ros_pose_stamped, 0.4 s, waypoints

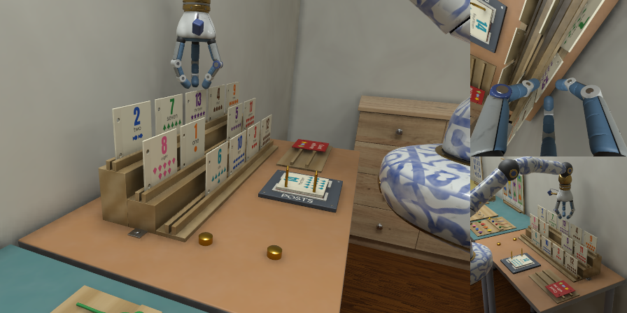R 650 0 218, 0 0 -100, 100 0 0, 29, tips 0 -25 146, 19 11 147, -18 11 147. Base. Camera 277 701 301, 34 -89 -31, -93 -37 5
pose: {position: {x: 0.6497, y: 0.0002, z: 0.2182}, orientation: {x: 0.707, y: 0.708, z: 0.003, w: 0.000}}
gripper: {position: 0.0290}
thumb: {thumb_x: 0.0000, thumb_y: -0.0251, thumb_z: 0.1462}
index: {index_x: 0.0188, index_y: 0.0105, index_z: 0.1465}
middle: {middle_x: -0.0181, middle_y: 0.0105, middle_z: 0.1466}
base: {forward: 0.0000, left: 0.0000, turn_left: 0.000}

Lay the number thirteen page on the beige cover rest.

pose: {position: {x: 0.6509, y: 0.0005, z: 0.1997}, orientation: {x: 0.707, y: 0.707, z: -0.005, w: 0.001}}
gripper: {position: 0.0189}
thumb: {thumb_x: 0.0000, thumb_y: -0.0174, thumb_z: 0.1463}
index: {index_x: 0.0145, index_y: 0.0089, index_z: 0.1461}
middle: {middle_x: -0.0148, middle_y: 0.0088, middle_z: 0.1462}
base: {forward: 0.0000, left: -0.0002, turn_left: 0.000}
